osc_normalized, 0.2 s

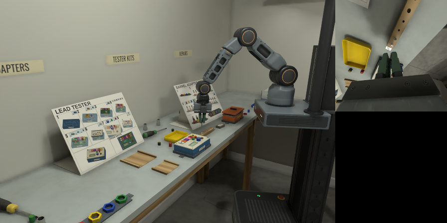R 498 121 102, 0 0 -100, -99 -15 0, 8. Base. Camera 479 1469 540, 15 -95 -28, -99 -16 -1

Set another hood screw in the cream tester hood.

[0.039, 0.084, 0.016, -0.002, 0.002, 0.370, 0.99, 0.000, 0.000, 0.000]
